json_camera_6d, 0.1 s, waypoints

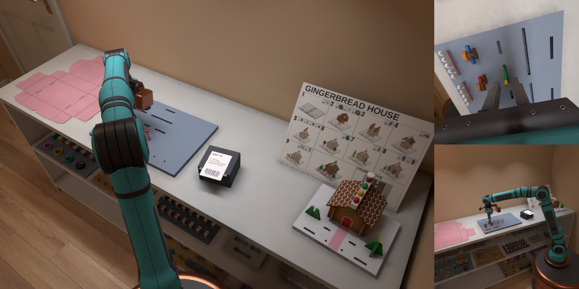R -353 -147 1392, 5 70 72, 54 -62 57, 27. Camera 959, -5 -69 -72
{"arm": {"position": [-0.353, -0.147, 1.392], "rotation": [-0.842, -0.358, 0.404, 0.537, -0.622, 0.569], "gripper": 0.027}}

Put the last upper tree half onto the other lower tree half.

{"arm": {"position": [-0.353, -0.139, 1.400], "rotation": [-0.842, -0.358, 0.404, 0.538, -0.620, 0.571], "gripper": 0.027}}
